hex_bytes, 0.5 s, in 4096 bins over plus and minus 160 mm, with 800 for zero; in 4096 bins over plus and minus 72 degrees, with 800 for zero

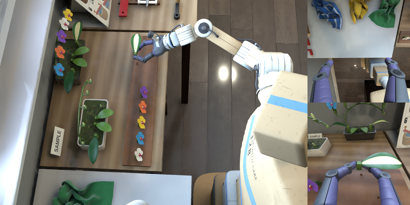R -149 1569 964, -85 53 -1, 5 11 99, 8, tips 0 -12 145, 0 13 146. L -126 1275 144, 0 100 0, 3 0 100, 126, tips 0 75 146, 0 -74 147. Base. Camera 1664, -5 90 43, 100 5 0

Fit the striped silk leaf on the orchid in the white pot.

93132E8A27F58007F4FFF800800800800800800800800800800800800000800800800800800800800800800
